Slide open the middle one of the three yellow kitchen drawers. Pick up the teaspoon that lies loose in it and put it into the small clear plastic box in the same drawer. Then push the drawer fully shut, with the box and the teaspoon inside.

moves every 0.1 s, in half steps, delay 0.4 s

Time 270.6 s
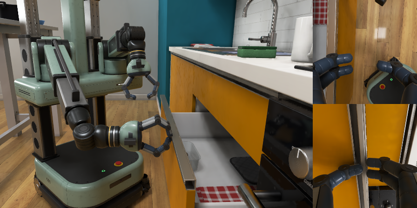C515 R521564402600500505500400500005t500488630i512510631m488510631e445555419 L488550455511594469401510494040t500529630i512472631m488472631e472497498

R582498502
R568498503
R552500501
R542498502
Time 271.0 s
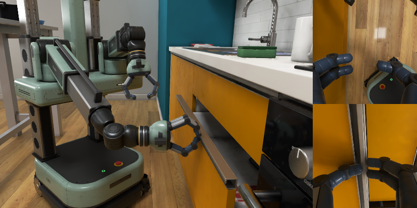C515 R537564403600500505500400500005t500488630i512510631m488510631e461555418 L488550455511594469401510494040t500529630i512472631m488472631e472497498

R532498501
R525498501
R519498501
R515498500
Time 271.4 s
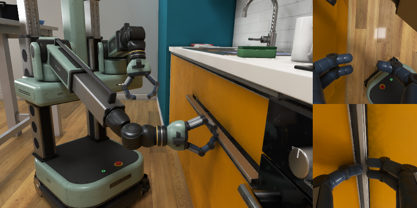C515 R548564404600500505500400500005t500488630i512510631m488510631e470556418 L488550455511594469401510494040t500529630i512472631m488472631e472497498

R510498499
R508498500
R506498498
R506498498
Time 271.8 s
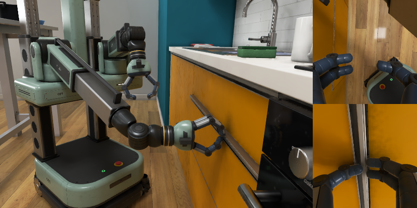C515 R551564404600500505500400500005t500488630i512510631m488510631e474556418 L488550455511594469401510494040t500529630i512472631m488472631e472497498

R504498499
R504498499
R504498499
R504498499
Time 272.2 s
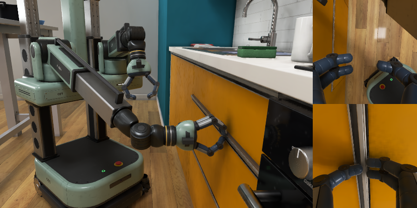C515 R552564404600500505500400500005t500488630i512510631m488510631e475556418 L488550455511594469401510494040t500529630i512472631m488472631e472497498

R504498499
R504498499
R506498498
hold
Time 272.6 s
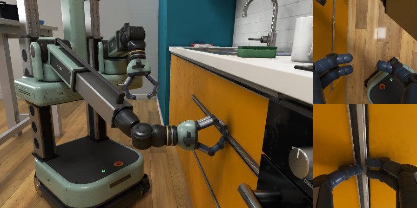C515 R553564404600500505500400500005t500488630i512510631m488510631e475556418 L488550455511594469401510494040t500529630i512472631m488472631e472497498

R508498498
hold
hold
R500500500
hold
hold
hold
R500498500
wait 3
Rt500511494i500490493m500490493
Rt500503498i500497498m500497498
Rt500499500i500501500m500501500
Rt500496500i500504500m500504500
Rt500494500i500507500m500507500
Rt500496500i500506500m500506500
Ri500503500m500503500
Rt500501500
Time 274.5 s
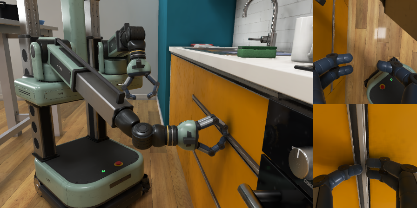C515 R553564404600500505500400500006t500487630i512510631m488510631e476556418 L488550455511594469401510494040t500529630i512472631m488472631e472497498

R496500501t500495500i500506500m500506500
R483500499t500483501i500517501m500518501
R463500496
R436498494m500512501
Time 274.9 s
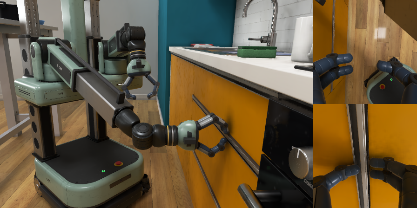C515 R553564404600500505500400500016t500483630i512516631m488516631e476556418 L488550455511594469401510494040t500529630i512472631m488472631e472497498

R413498495
R405498497
R407500497i500501500
R426498497
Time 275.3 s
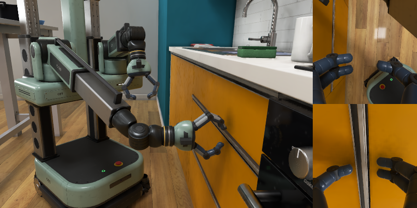C515 R548564403600500505500400500047t500467631i512531632m488531632e471556418 L488550455511594469401510494040t500529630i512472631m488472631e472497498

R447498497
R470498499
hold
hold
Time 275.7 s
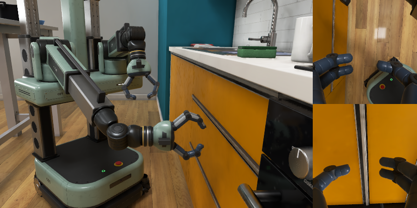C515 R531564403600500505500400500050t500466631i512532632m488533632e457555419 L488550455511594469401510494040t500529630i512472631m488472631e472497498

hold
hold
hold
hold
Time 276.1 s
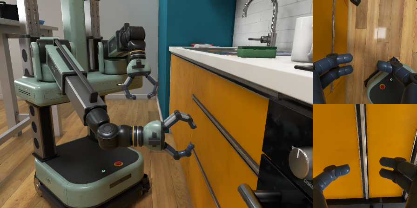C515 R529564403600500505500400500050t500466631i512532632m488533632e454555419 L488550455511594469401510494040t500529630i512472631m488472631e472497498

R500498500
hold
hold
hold
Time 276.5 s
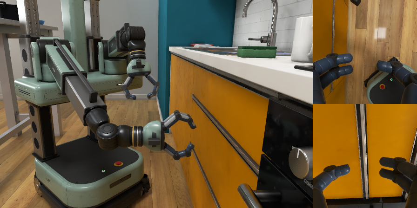C515 R529564403600500505500400500050t500466631i512532632m488533632e454555419 L488550455511594469401510494040t500529630i512472631m488472631e472497498

hold
hold
hold
hold
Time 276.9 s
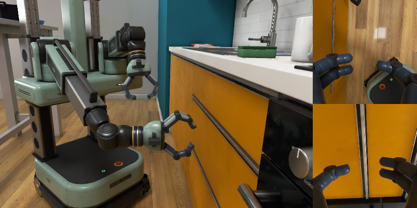C515 R529564403600500505500400500050t500466631i512532632m488533632e454555419 L488550455511594469401510494040t500529630i512472631m488472631e472497498

done
